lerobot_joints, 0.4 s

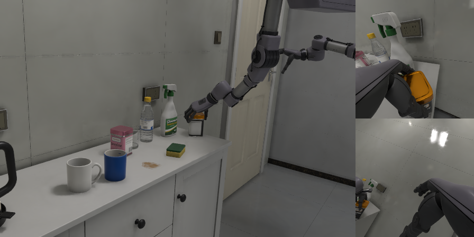R joints -22 25 124 85 -42 -55, 386 -159 385, 36 57 -74, 55 51 66, 96, tips 15 -12 123, 26 105 125, 5 106 125, -16 106 122, -40 102 103. L joints -1 -2 50 -68 -30 132, 444 289 94, 39 -15 -91, -37 -93 0, 84, tips 15 0 124, 26 -105 124, 5 -94 125, -15 -94 121, -38 -95 107. Torso joints 769. Base. Camera -1024 1186 530, 85 -46 -25, -46 -89 6
{"right_j1.pos": -22.2, "right_j2.pos": 25.0, "right_j3.pos": 124.0, "right_j4.pos": 85.3, "right_j5.pos": -41.7, "right_j6.pos": -55.0, "right_grip.pos": 100, "right_thumb_x.pos": 14.7, "right_thumb_y.pos": -11.8, "right_thumb_z.pos": 123.1, "right_index_x.pos": 25.9, "right_index_y.pos": 105.2, "right_index_z.pos": 124.5, "right_middle_x.pos": 5.0, "right_middle_y.pos": 105.9, "right_middle_z.pos": 125.3, "right_ring_x.pos": -16.1, "right_ring_y.pos": 106.0, "right_ring_z.pos": 121.9, "right_little_x.pos": -39.8, "right_little_y.pos": 102.4, "right_little_z.pos": 103.0, "left_j1.pos": -0.7, "left_j2.pos": -2.1, "left_j3.pos": 49.6, "left_j4.pos": -68.4, "left_j5.pos": -29.8, "left_j6.pos": 132.4, "left_grip.pos": 88, "left_thumb_x.pos": 15.3, "left_thumb_y.pos": -0.3, "left_thumb_z.pos": 124.5, "left_index_x.pos": 25.9, "left_index_y.pos": -105.3, "left_index_z.pos": 124.5, "left_middle_x.pos": 5.0, "left_middle_y.pos": -94.2, "left_middle_z.pos": 125.2, "left_ring_x.pos": -15.0, "left_ring_y.pos": -93.9, "left_ring_z.pos": 121.3, "left_little_x.pos": -38.2, "left_little_y.pos": -95.2, "left_little_z.pos": 106.6, "t1.pos": 769.3, "forward.pos": 0.0, "left.pos": 0.0, "turn_left.pos": 0.0}

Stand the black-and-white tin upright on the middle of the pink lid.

{"right_j1.pos": -22.2, "right_j2.pos": 25.0, "right_j3.pos": 124.0, "right_j4.pos": 85.3, "right_j5.pos": -41.7, "right_j6.pos": -55.0, "right_grip.pos": 100, "right_thumb_x.pos": 14.8, "right_thumb_y.pos": -11.5, "right_thumb_z.pos": 123.3, "right_index_x.pos": 25.5, "right_index_y.pos": 105.0, "right_index_z.pos": 124.5, "right_middle_x.pos": 5.0, "right_middle_y.pos": 105.6, "right_middle_z.pos": 125.3, "right_ring_x.pos": -15.6, "right_ring_y.pos": 105.6, "right_ring_z.pos": 121.9, "right_little_x.pos": -39.5, "right_little_y.pos": 102.1, "right_little_z.pos": 103.5, "left_j1.pos": -0.7, "left_j2.pos": -2.0, "left_j3.pos": 49.7, "left_j4.pos": -68.3, "left_j5.pos": -29.8, "left_j6.pos": 132.3, "left_grip.pos": 39, "left_thumb_x.pos": 17.6, "left_thumb_y.pos": -43.9, "left_thumb_z.pos": 117.2, "left_index_x.pos": 24.3, "left_index_y.pos": -82.9, "left_index_z.pos": 128.9, "left_middle_x.pos": 5.0, "left_middle_y.pos": -84.5, "left_middle_z.pos": 124.8, "left_ring_x.pos": -14.8, "left_ring_y.pos": -94.0, "left_ring_z.pos": 121.3, "left_little_x.pos": -38.0, "left_little_y.pos": -93.4, "left_little_z.pos": 107.0, "t1.pos": 769.3, "forward.pos": -0.1, "left.pos": 0.3, "turn_left.pos": 0.0}
